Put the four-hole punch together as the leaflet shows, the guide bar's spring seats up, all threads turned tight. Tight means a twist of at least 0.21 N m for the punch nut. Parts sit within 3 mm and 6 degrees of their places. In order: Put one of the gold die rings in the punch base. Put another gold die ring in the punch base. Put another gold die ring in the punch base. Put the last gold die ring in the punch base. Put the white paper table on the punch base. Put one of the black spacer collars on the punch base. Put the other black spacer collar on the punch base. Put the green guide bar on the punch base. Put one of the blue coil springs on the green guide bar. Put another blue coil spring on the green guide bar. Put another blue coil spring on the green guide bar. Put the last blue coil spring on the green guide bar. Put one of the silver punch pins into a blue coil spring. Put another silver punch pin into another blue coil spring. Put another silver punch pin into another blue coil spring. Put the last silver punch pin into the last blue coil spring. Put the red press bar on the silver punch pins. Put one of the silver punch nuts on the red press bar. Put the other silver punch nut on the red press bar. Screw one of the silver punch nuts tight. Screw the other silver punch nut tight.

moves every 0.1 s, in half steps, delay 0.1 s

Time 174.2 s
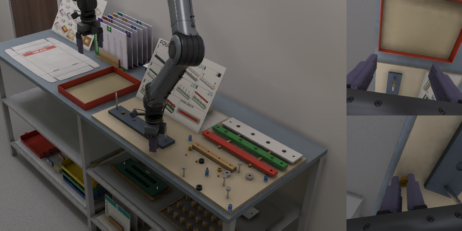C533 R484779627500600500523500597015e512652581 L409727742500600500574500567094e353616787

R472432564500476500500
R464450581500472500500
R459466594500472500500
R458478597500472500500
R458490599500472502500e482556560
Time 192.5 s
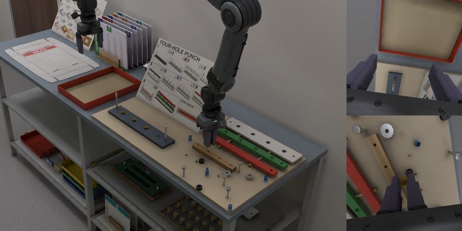C533 R536760611500600500414500449015e550621580 L409726742500600500574500567094e353616787

R420470567500530502500
R420478567500530502500
R420486569500530500500
R418494567500524500500
R416500568500516500500
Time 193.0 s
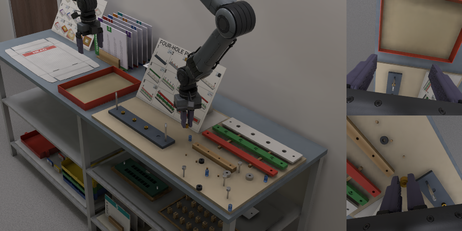C533 R514752630500600500403500475015e546629580 L409726742500600500574500567094e353616787

R418512569498508499500
R423524566494502499500e447588536
R434544557491500498500
R449564545491500498500
R469582524492500500500
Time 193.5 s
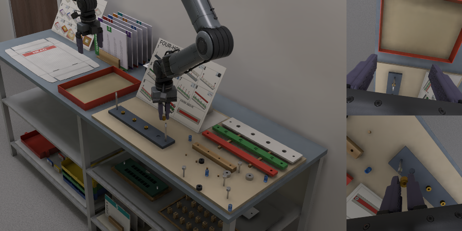C533 R493758647501600496401500483015e532651587 L409726742500600500574500567094e353616787

R490590509492500500500
R502572501491500498500
R500546500493500498500
R500522498496500499500
hold
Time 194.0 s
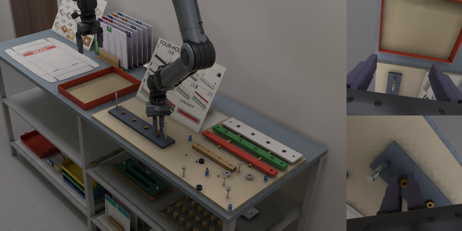C533 R489777651502599488401500483015e521664597 L409726742500600500574500567094e353616787

hold
hold
R500506500
R500514502
R500512502
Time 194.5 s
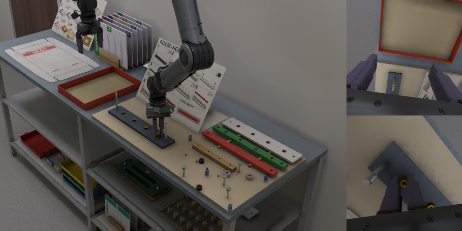C533 R489779651502599487401500483015e520665598 L409726742500600500574500567094e353616787

R500504502
R501502504
R501502504504500501500
R500502502511500502500
R500504498515500503500
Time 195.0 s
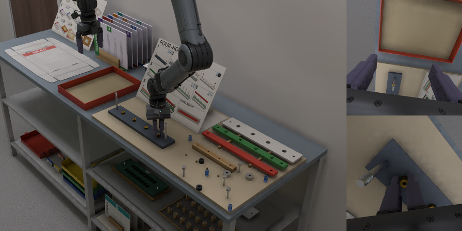C533 R489780651502599488401500483015e520665599 L409726742500600500574500567094e353616787

R500504500515500503500
R500502500513500503500
hold
R500500500502500500500
hold
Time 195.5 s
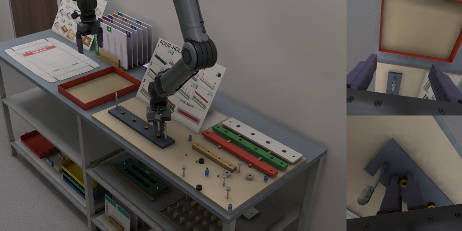C533 R489781651500600500401500483015e523663596 L409726742500600500574500567094e353616787

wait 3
R500502502
hold
R499502502
hold
hold
R500502502500500502510
hold
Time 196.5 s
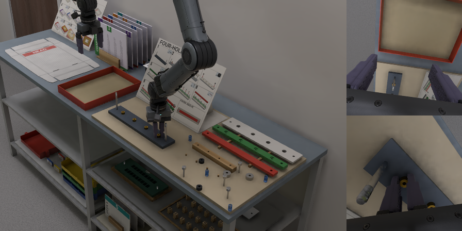C533 R489781651501600500401500483015e523663596 L409726742500600500574500567094e353616787

hold
hold
R500498500
R500484498
R500466498500500500540
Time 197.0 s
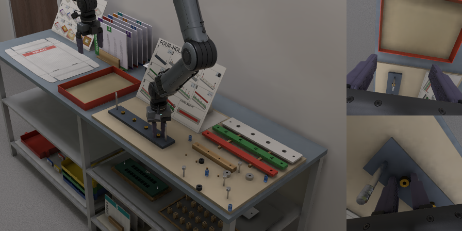C533 R489781652500600500401500483025e523663596 L409726742500600500574500567094e353616787

R500438498500500500540
R504416499500498498540
R524412498500490498532
R549420498500480500500e554450477
R576440500500476500500
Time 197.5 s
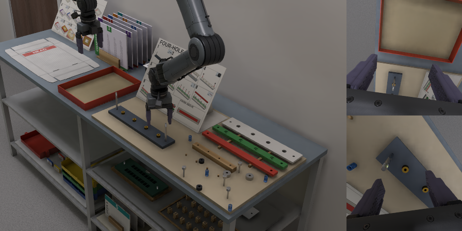C533 R490763651500600500402500480082e529655589 L409726742500600500574500567094e353616787

R595458500500476500500
R601472500500476500500
R605482499500478500500
R604492497500478500500
R606496497498478500500
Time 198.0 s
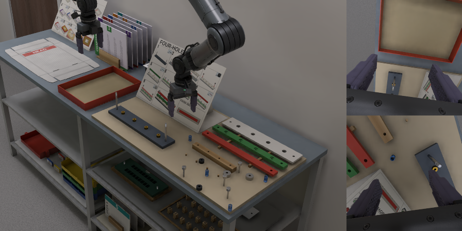C533 R515752651500600501409501459085e543642587 L409726742500600500574500567094e353616787

R605500499498480500500
R605504499500480500500
R604508497500478500500
R605510499500480500500
R605512499500482500500
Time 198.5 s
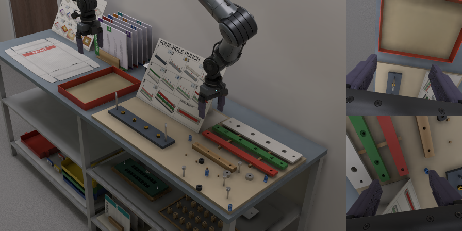C533 R544753651500600500419500441085e551636589 L409726742500600500574500567094e353616787

R602516498500484500500
R601520500
R601524500
R598530499
R597534499
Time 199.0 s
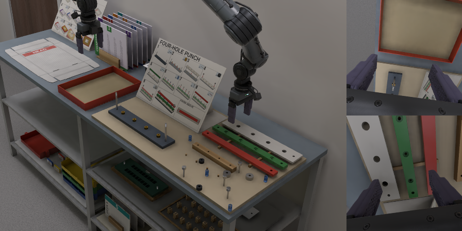C533 R573758650500600500426500432085e555639596 L409726742500600500574500567094e353616787

R589544501
R574552500
R545550499
R518538498
R503522497
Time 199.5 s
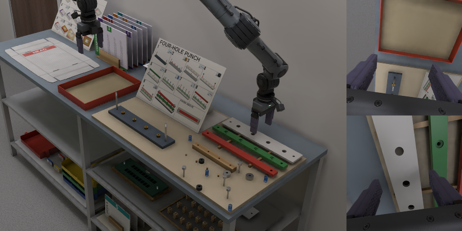C533 R594770651499600500426500433085e557648611 L409726742500600500574500567094e353616787

hold
hold
hold
R500512498
R500524498
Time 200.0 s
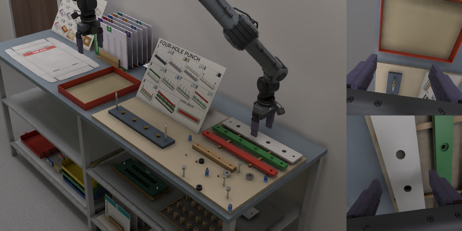C533 R594773650500600500426500433085e557650613 L409726742500600500574500567094e353616787

R498534500
R500536500
R500530500
R500522500
hold
